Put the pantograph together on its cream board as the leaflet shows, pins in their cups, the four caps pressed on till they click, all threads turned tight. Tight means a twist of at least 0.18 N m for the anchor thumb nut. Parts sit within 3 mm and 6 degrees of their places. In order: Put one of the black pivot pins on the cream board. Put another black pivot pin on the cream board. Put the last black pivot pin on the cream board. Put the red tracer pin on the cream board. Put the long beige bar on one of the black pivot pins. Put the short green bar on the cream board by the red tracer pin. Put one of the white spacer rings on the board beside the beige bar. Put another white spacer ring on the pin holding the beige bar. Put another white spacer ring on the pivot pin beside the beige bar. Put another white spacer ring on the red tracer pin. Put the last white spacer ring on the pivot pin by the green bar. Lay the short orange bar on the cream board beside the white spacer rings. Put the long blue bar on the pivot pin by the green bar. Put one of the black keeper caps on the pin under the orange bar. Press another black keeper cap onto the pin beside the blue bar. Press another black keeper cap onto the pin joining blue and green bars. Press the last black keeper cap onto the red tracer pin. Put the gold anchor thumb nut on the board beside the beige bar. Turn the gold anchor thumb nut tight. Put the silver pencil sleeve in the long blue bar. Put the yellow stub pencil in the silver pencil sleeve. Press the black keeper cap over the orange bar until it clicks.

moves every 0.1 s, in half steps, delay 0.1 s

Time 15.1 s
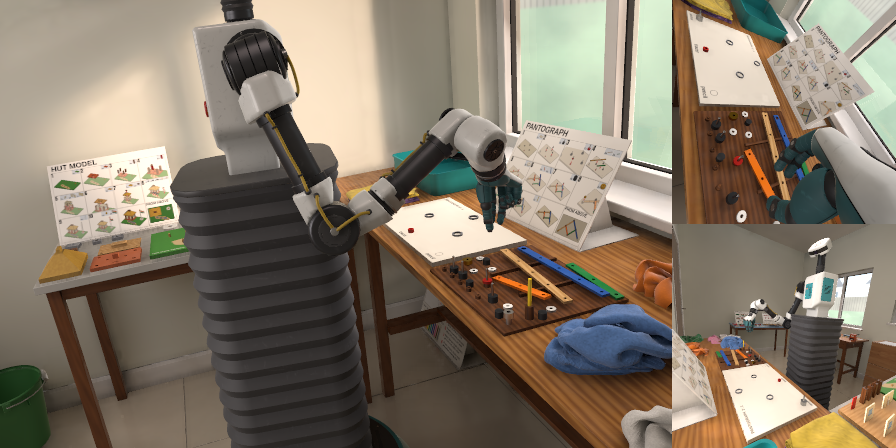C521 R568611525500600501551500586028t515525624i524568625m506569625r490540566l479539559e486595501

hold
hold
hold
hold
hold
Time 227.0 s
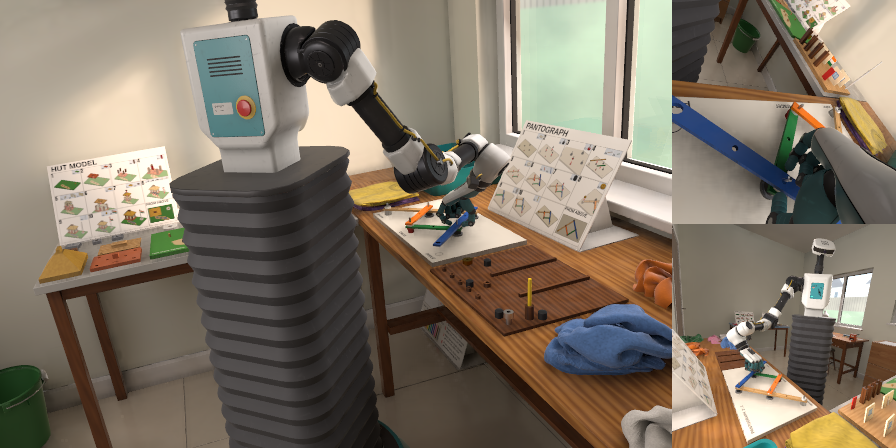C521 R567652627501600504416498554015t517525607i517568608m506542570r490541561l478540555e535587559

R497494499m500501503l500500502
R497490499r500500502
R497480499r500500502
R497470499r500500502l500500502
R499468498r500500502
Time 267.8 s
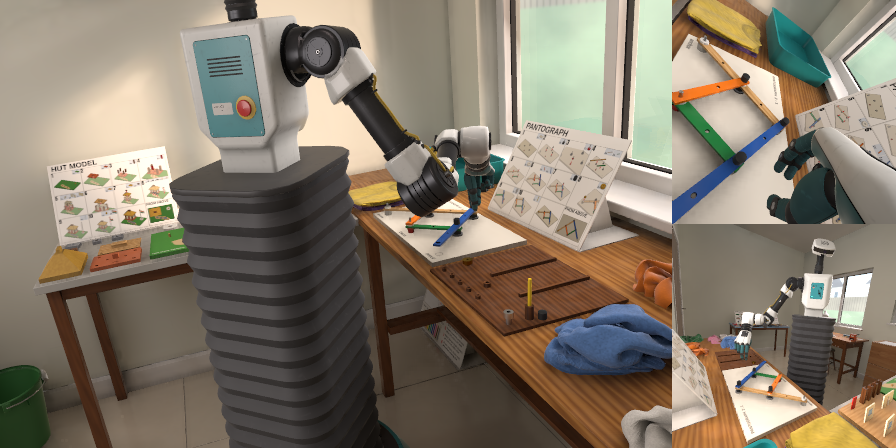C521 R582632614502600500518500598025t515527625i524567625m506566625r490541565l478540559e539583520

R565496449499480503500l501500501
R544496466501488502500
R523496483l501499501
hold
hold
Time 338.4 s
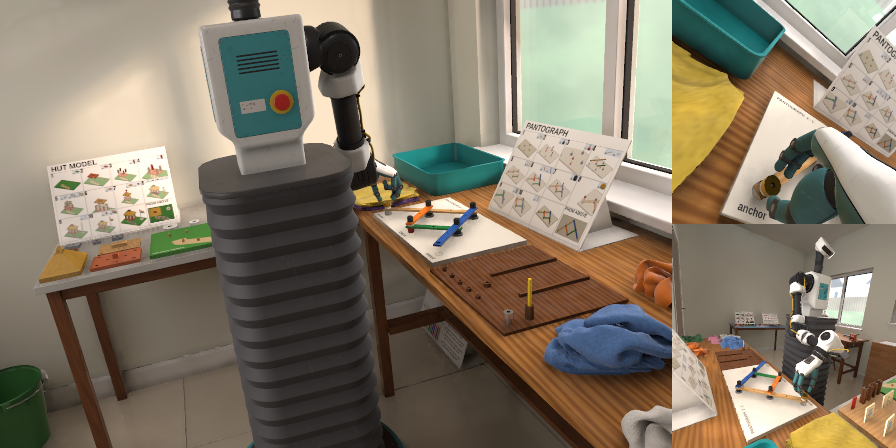C521 R522641687500600500599500516028t515525624i523568625m506568626r490541564l478540558e499595602

R530436451500474500500
R547464422500470500500r500499501l501500501
R560484403499466498500r500499501
R560492398500466500500
R558496402500468500500
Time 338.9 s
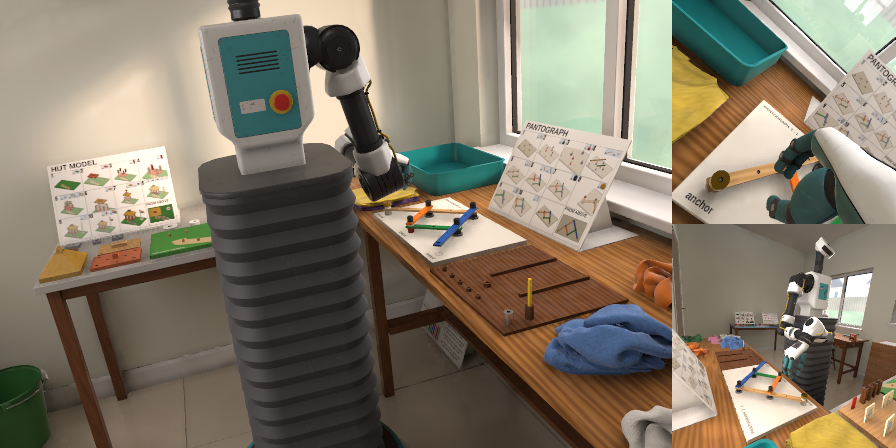C521 R531630672500600500593500538027t515526624i523568625m506568626r490541566l479539560e514597586

R553496411500472500500
R545496423500476500500
R535498439498482501500
R519498465
R505498487
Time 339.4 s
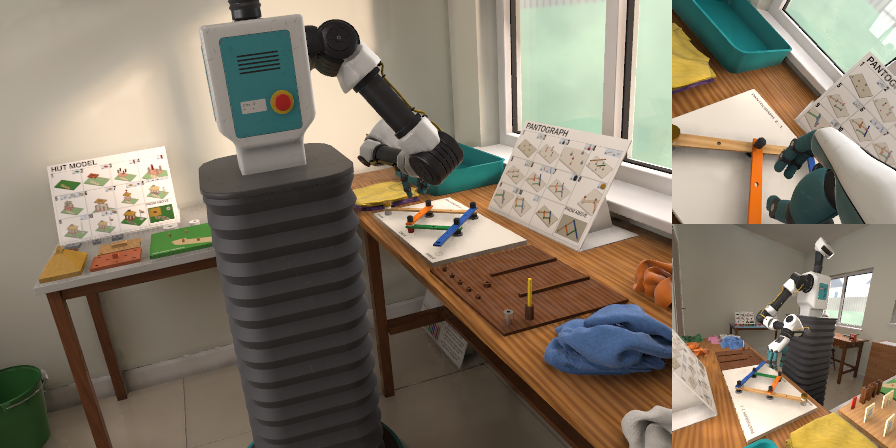C521 R543630652500600500583500556027t515526624i523568625m506568626r490540566l479539560e548580561

hold
hold
hold
hold
hold
R499500503
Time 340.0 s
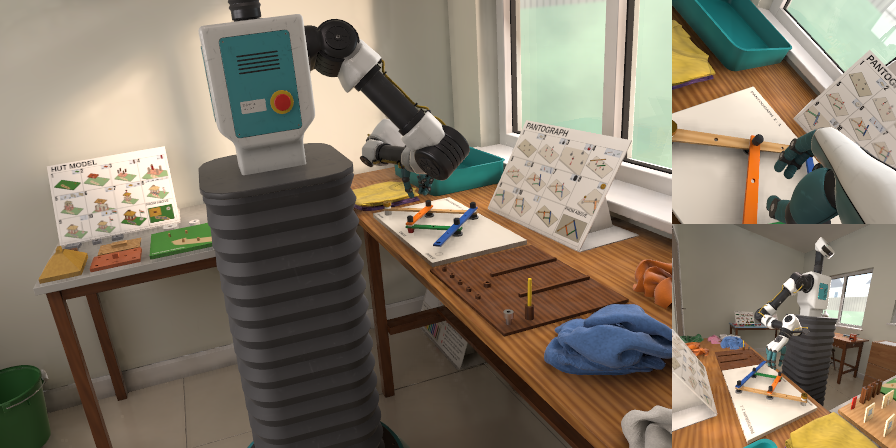C521 R543630652500600500583500556027t515526624i523568625m506568626r490540566l479539560e548580561

hold
hold
hold
hold
B500500496
B500500489
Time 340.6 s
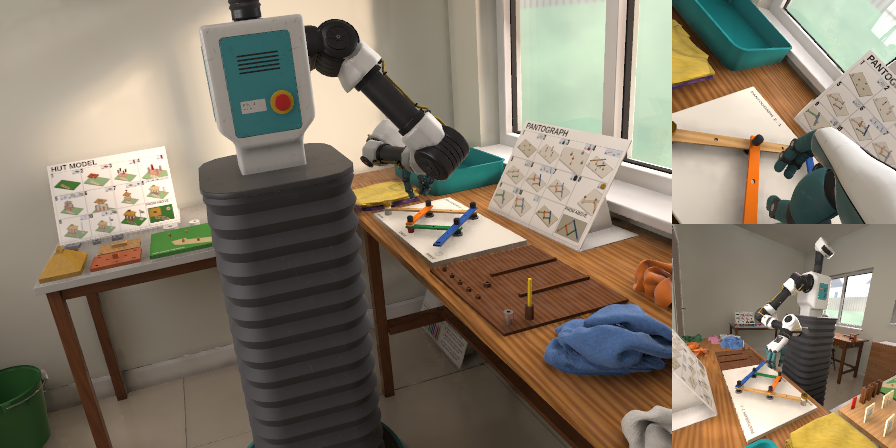C521 R543630652500600500583500555027t515526624i523568625m506568626r490540566l479539560e548580561

B500500480
B500500471
B500500463
B500500455
B500500448
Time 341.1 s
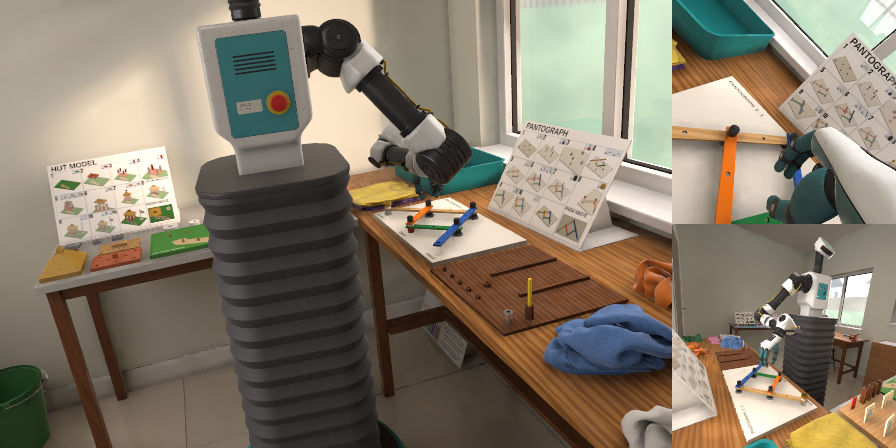C521 R552630643500600500588500547027t515526624i523568625m506568626r490540566l479539560e548580554

B500500441
B500500435
B500500429
B500500424
B500500421
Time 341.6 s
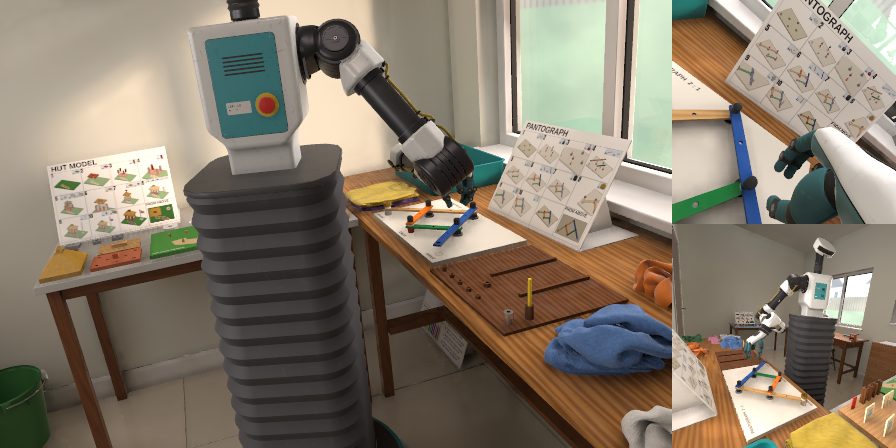C521 R570630615500600500597500523027t515526624i523568625m506568626r490540566l479539560e542580528

B500500418
B500500416
B500500413
B500500413
B500500413
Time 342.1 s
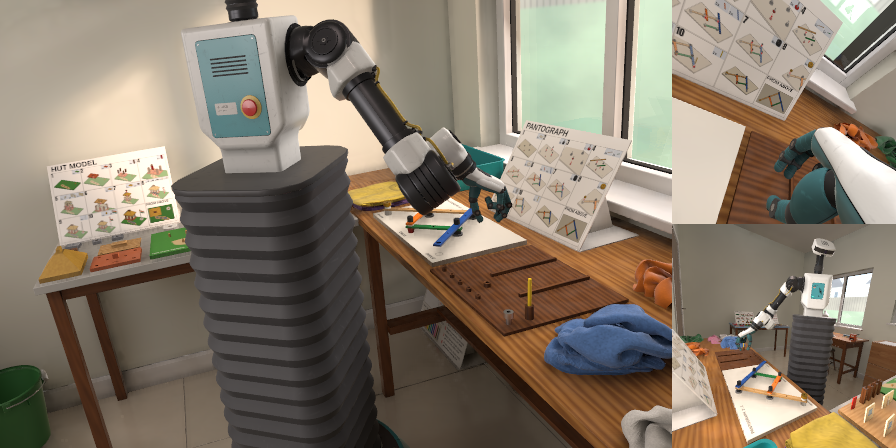C521 R581630576500600500600500493027t515526624i523568625m506568626r490540566l479539560e529580502

B500500415
B500500417
B500500420
B500500423
B500500429
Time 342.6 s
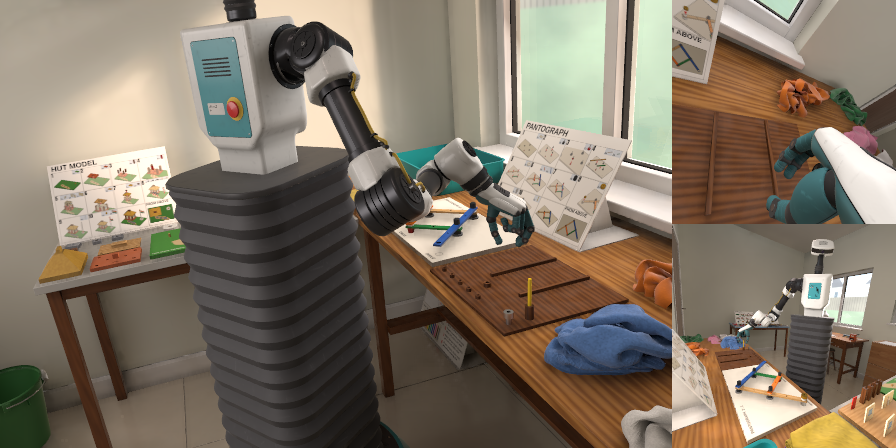C521 R580630538500600500593500464027t515526624i523568625m506568626r490540566l479539560e508580482

B500500434
B500500439
B500500447
B500500453
B500500461
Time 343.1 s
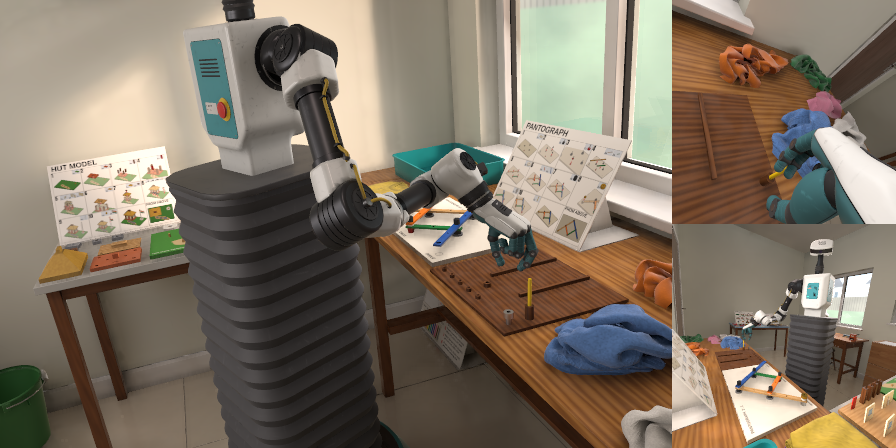C521 R573630513500600500585500447027t515526624i523568625m506568626r490540566l479539560e493580473

B500500469
B500500477
B500500486
hold
hold
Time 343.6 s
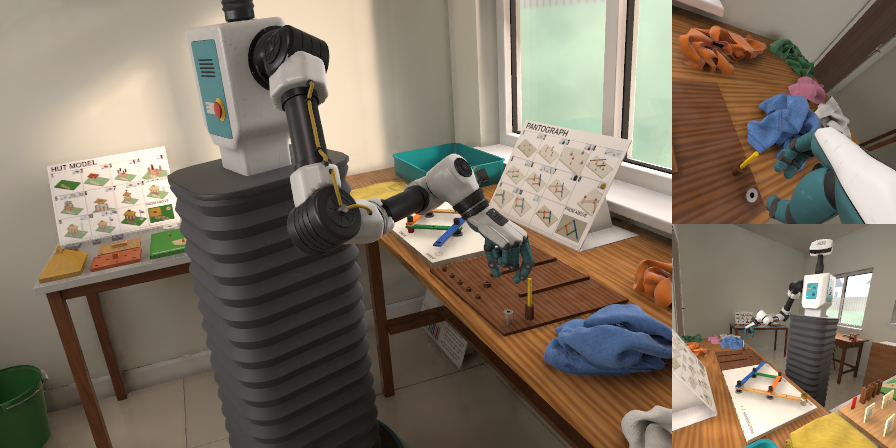C521 R568630503500600500579500439027t515526624i523568625m506568626r490540566l479539560e484580469

R502502504 B500500500
R500518504
R499538503
R499558503
R499568503
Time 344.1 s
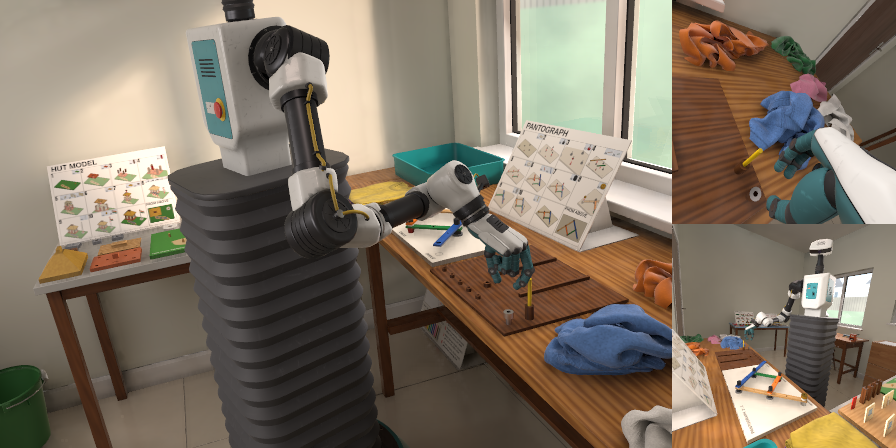C521 R568637503500600500579500439027t515526624i523568625m506568626r490540566l479539560e481584473

R500566504
R500560504
R500550504
R499538503499502498500t500505500i500495500m500494500
R501520502
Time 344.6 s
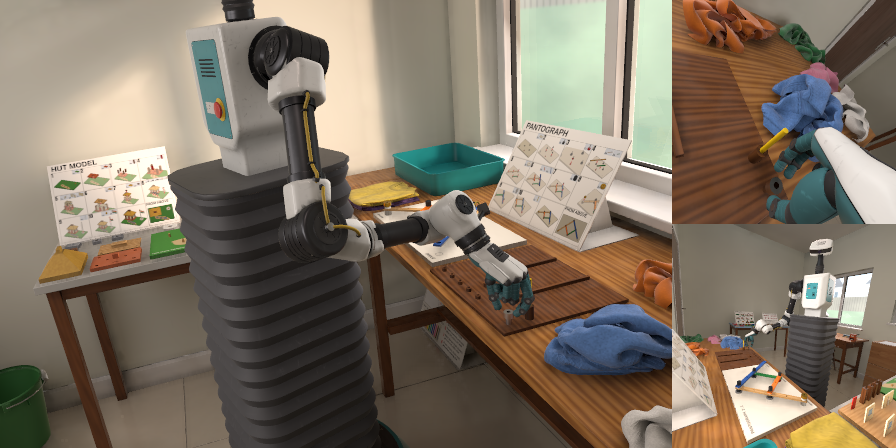C521 R569650503500600500579500439027t515526624i523567625m506568626r490540566l479539560e478589481

Rt500505500i500495500m500494500
R501500502500500500500t500504500i500495500m500494499
Rt500504500i500495500m500494500
Rt500499500i500495500m500499500
Rt500504499i500498499m500498499
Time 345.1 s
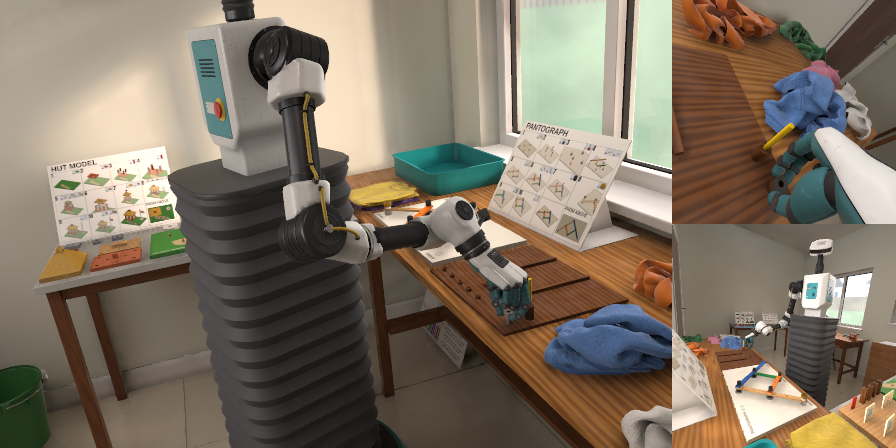C521 R569652503500600500579500439014t515530625i524560626m506559626r490540566l479539560e477590483

Rt501511496i499496498m500496497r500500498l500500498
Rt501518495i499495498m500493497r500500497
Rt501513496i499495498m500495497l500500497
R499488503m500494498r500500497
R499472503i499494498r500500497l501500498
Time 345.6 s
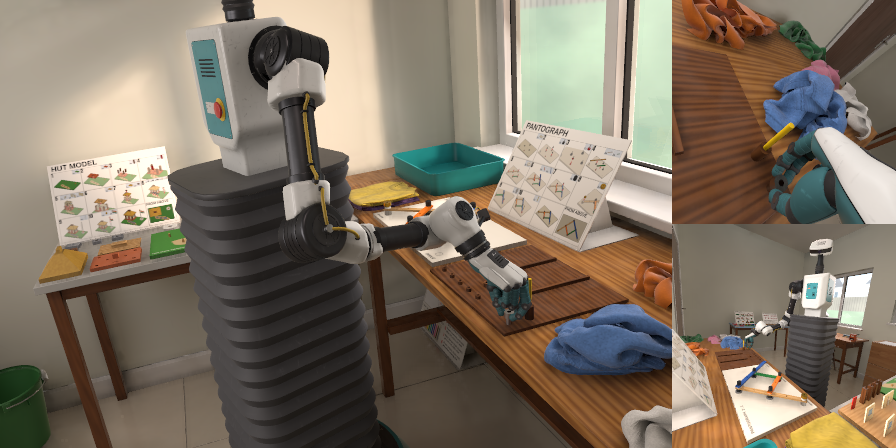C521 R568652503500600500579500439012t516533624i524560625m506559625r490540563l479539557e477590483

R500454504500498500500l501501498
R497438508500494500500r500500497l501501498
R489436519500484500500
R475446532498474501500t500511497r500501497l500500498
R463466544498466501500m499493497l500500498
